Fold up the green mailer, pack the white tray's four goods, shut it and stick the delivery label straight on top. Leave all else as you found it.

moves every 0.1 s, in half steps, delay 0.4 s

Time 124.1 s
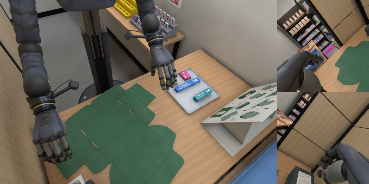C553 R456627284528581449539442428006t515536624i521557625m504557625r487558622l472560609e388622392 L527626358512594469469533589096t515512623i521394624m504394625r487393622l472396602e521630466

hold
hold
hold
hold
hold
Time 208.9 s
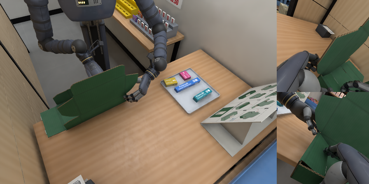C553 R462672392526596488553475419096t515488623i521607624m504607626r488607622l472603603e370659455 L492665375409541490487494599061t515491625i521415626m504415626r488414622l473413609e539646483

R502508502508500501500 L488518502492500491500i500495500l499495498
R505512503510498500500 L488516502493500493500l499496499
R505516505510498500500 L488514500493500493500t500507500i500493500m500493500r500493500l499494498
R503516506510500500500 L488514500493500493500t500508500m500493500r500492500l500494497
R503512506511500502500i500496502 L490512502493500495500i500495500l500495498
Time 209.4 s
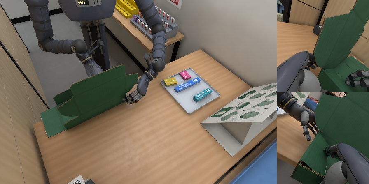C553 R463673392527596491553477418096t515488623i521607624m504607626r488607622l472603603e371659454 L490670376414550488490505599077t515499625i521407626m504406626r488406622l473408608e537647485

R503510506511498502500e501498482 L490512502493500497500r500498500
R505510505511498502500i500495502e495496472 L490512502495500497500
R505510505511498502500e497496474 L492510501495500495500
R507510507511500504500e504498479 L492508501493502495500
R510514512515500505500i501498501 Lt501498501
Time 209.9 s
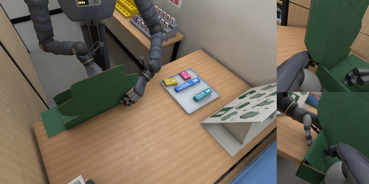C553 R464675393527596498553484417096t515488623i521607624m504607626r488607622l472603603e372659453 L488674376417553485490512599093t515508624i521399626m504399626r487398622l473401605e535649486

R515514514515498503500i501499501 L496502501t501497501
R510508508
Ri502499500 Lt501496501
Lt502496501
Lt502496501
